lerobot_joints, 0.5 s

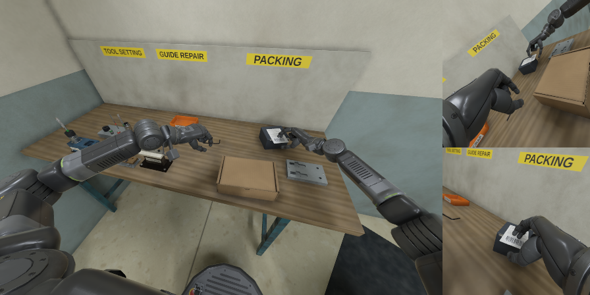R joints 61 33 -61 60 113 -24 -31, 685 -135 84, 27 56 -78, 81 31 50, 41, tips 15 19 124, 24 75 126, 6 75 125, -10 40 66, -21 39 60. L joints 48 64 -47 119 66 -39 10, 484 179 162, 32 -27 -91, -69 59 -42, 5, tips 15 -32 125, 16 -61 125, 6 -44 75, -10 -40 66, -21 -39 60. Torso joints 315. Base. Head 14 42. Camera 86 20 561, 70 18 -69, 24 -97 -1
{"right_j1.pos": 60.9, "right_j2.pos": 32.6, "right_j3.pos": -61.5, "right_j4.pos": 60.3, "right_j5.pos": 113.0, "right_j6.pos": -24.4, "right_j7.pos": -31.3, "right_grip.pos": 42, "right_thumb_x.pos": 14.7, "right_thumb_y.pos": 18.9, "right_thumb_z.pos": 124.4, "right_index_x.pos": 23.6, "right_index_y.pos": 74.6, "right_index_z.pos": 125.5, "right_middle_x.pos": 6.2, "right_middle_y.pos": 74.6, "right_middle_z.pos": 125.1, "right_ring_x.pos": -9.5, "right_ring_y.pos": 40.0, "right_ring_z.pos": 66.3, "right_little_x.pos": -20.7, "right_little_y.pos": 39.0, "right_little_z.pos": 59.8, "left_j1.pos": 48.0, "left_j2.pos": 63.9, "left_j3.pos": -47.4, "left_j4.pos": 119.3, "left_j5.pos": 65.9, "left_j6.pos": -39.0, "left_j7.pos": 10.5, "left_grip.pos": 6, "left_thumb_x.pos": 15.3, "left_thumb_y.pos": -31.8, "left_thumb_z.pos": 124.8, "left_index_x.pos": 15.5, "left_index_y.pos": -60.8, "left_index_z.pos": 125.5, "left_middle_x.pos": 6.0, "left_middle_y.pos": -43.6, "left_middle_z.pos": 74.6, "left_ring_x.pos": -9.9, "left_ring_y.pos": -40.1, "left_ring_z.pos": 66.1, "left_little_x.pos": -21.2, "left_little_y.pos": -39.2, "left_little_z.pos": 59.8, "t1.pos": 314.8, "forward.pos": 0.0, "left.pos": 0.0, "turn_left.pos": 0.0, "pan.pos": 13.9, "tilt.pos": 42.1}

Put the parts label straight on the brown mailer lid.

{"right_j1.pos": 62.5, "right_j2.pos": 26.9, "right_j3.pos": -58.8, "right_j4.pos": 51.2, "right_j5.pos": 114.0, "right_j6.pos": -27.3, "right_j7.pos": -36.0, "right_grip.pos": 42, "right_thumb_x.pos": 14.6, "right_thumb_y.pos": 18.8, "right_thumb_z.pos": 124.4, "right_index_x.pos": 23.6, "right_index_y.pos": 75.0, "right_index_z.pos": 125.4, "right_middle_x.pos": 6.2, "right_middle_y.pos": 74.6, "right_middle_z.pos": 125.0, "right_ring_x.pos": -9.6, "right_ring_y.pos": 40.8, "right_ring_z.pos": 65.9, "right_little_x.pos": -20.4, "right_little_y.pos": 39.1, "right_little_z.pos": 59.8, "left_j1.pos": 48.0, "left_j2.pos": 63.9, "left_j3.pos": -47.4, "left_j4.pos": 119.3, "left_j5.pos": 65.8, "left_j6.pos": -39.0, "left_j7.pos": 10.5, "left_grip.pos": 6, "left_thumb_x.pos": 15.4, "left_thumb_y.pos": -31.8, "left_thumb_z.pos": 124.8, "left_index_x.pos": 15.7, "left_index_y.pos": -61.7, "left_index_z.pos": 125.9, "left_middle_x.pos": 5.9, "left_middle_y.pos": -43.5, "left_middle_z.pos": 74.7, "left_ring_x.pos": -9.9, "left_ring_y.pos": -39.9, "left_ring_z.pos": 66.7, "left_little_x.pos": -20.9, "left_little_y.pos": -39.2, "left_little_z.pos": 60.3, "t1.pos": 314.8, "forward.pos": 0.0, "left.pos": -0.1, "turn_left.pos": 0.0, "pan.pos": 13.9, "tilt.pos": 42.1}
